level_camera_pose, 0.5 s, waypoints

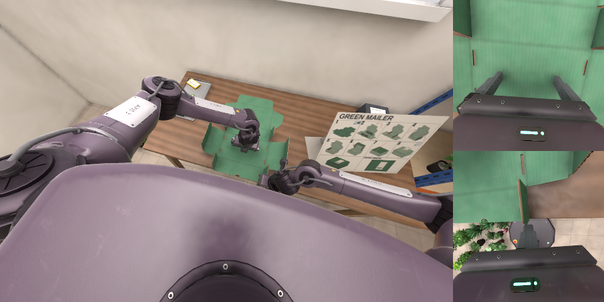R 171 701 149, -13 98 18, 95 17 -25, 0. L 94 719 350, 4 97 26, 97 3 -26, 109. Base. Camera 1558, 0 91 41, 100 0 0
R543675287487598518595517475000 L523680338504597526597503474109 B500500500

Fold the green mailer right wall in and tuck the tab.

R544673289487597518595517475000 L523683337504597526597503474110
